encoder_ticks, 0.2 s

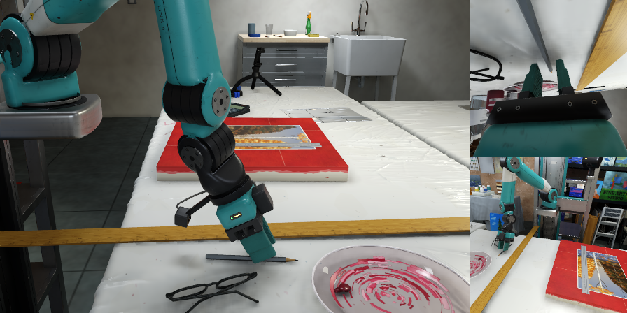R joints 37 53 125 -14 -22 -32, 604 -308 27, 46 -6 -89, 14 99 0, 27. Torso joints 661. Camera 511 -900 389, 8 94 -33, 100 -8 1
2472,2655,3471,1888,1795,1684,27,661

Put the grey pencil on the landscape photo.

2473,2669,3467,1886,1785,1680,27,662
